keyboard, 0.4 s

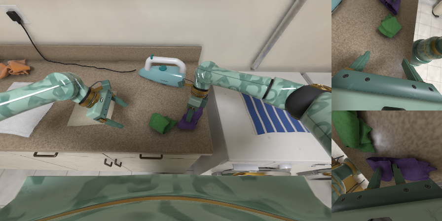R 110 531 298, -18 91 -36, 39 40 83, 32. L -177 463 268, 57 82 0, -1 1 -100, 89. Base. Head 0 58. Camera 1460, 0 85 53, 100 0 0

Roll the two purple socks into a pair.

R> i1
